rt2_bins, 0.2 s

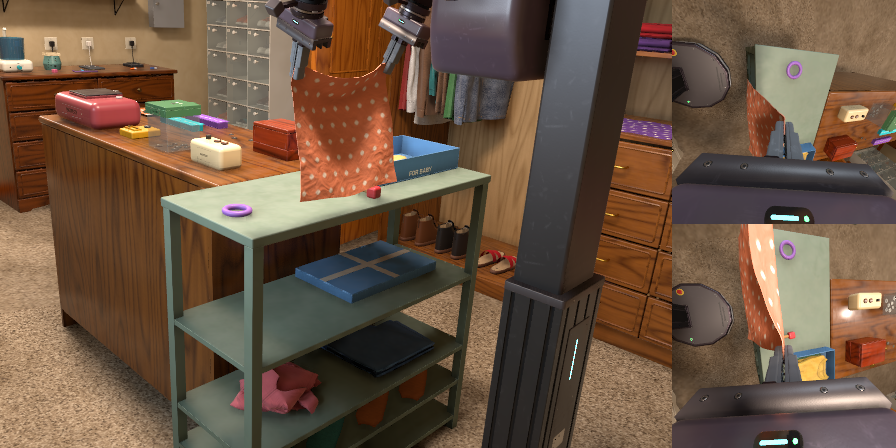R 411 -114 1230, 33 18 -93, 94 0 34, 2. L 412 160 1231, 33 -13 -93, 94 0 34, 2. Base. Camera -550 1027 1362, 65 -68 -33, -71 -70 5

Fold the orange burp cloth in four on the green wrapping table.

0 129 128 128 128 128 128 255 129 128 128 128 128 128 255 159 128 128
